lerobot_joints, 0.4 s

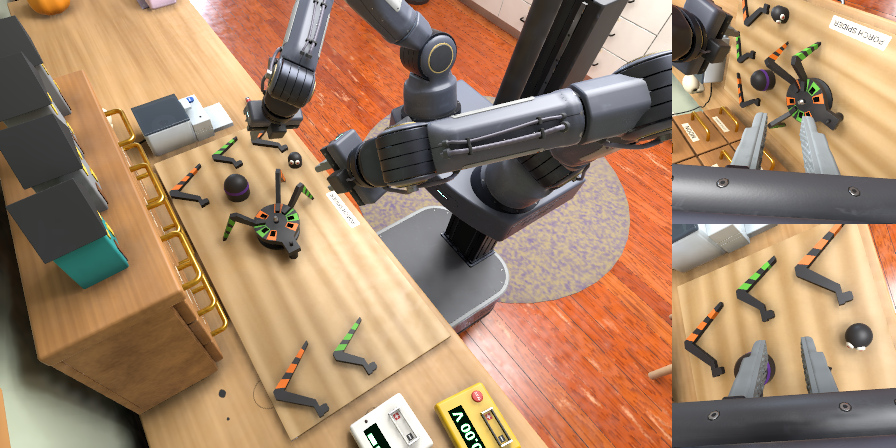R joints 8 40 40 91 -72 89 -26, 528 -205 150, 15 -50 -86, -95 16 -26, 30. L joints 9 23 27 87 10 58 25, 515 67 259, 13 -66 -74, -23 70 -67, 30. Torso joints 514. Base. Camera 769 497 821, -31 -49 -82, -85 53 0
{"right_j1.pos": 8.4, "right_j2.pos": 40.2, "right_j3.pos": 39.5, "right_j4.pos": 91.2, "right_j5.pos": -71.6, "right_j6.pos": 88.8, "right_j7.pos": -26.0, "right_grip.pos": 27, "left_j1.pos": 9.0, "left_j2.pos": 23.4, "left_j3.pos": 26.5, "left_j4.pos": 87.4, "left_j5.pos": 9.6, "left_j6.pos": 58.5, "left_j7.pos": 24.9, "left_grip.pos": 27, "t1.pos": 513.6, "forward.pos": 0.0, "left.pos": 0.0, "turn_left.pos": 0.0}

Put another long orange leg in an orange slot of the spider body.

{"right_j1.pos": 16.4, "right_j2.pos": 32.6, "right_j3.pos": 42.1, "right_j4.pos": 108.4, "right_j5.pos": -80.3, "right_j6.pos": 79.2, "right_j7.pos": -42.8, "right_grip.pos": 27, "left_j1.pos": 8.9, "left_j2.pos": 23.4, "left_j3.pos": 26.5, "left_j4.pos": 87.3, "left_j5.pos": 9.6, "left_j6.pos": 58.5, "left_j7.pos": 25.0, "left_grip.pos": 27, "t1.pos": 513.3, "forward.pos": -0.2, "left.pos": -0.1, "turn_left.pos": 0.0}
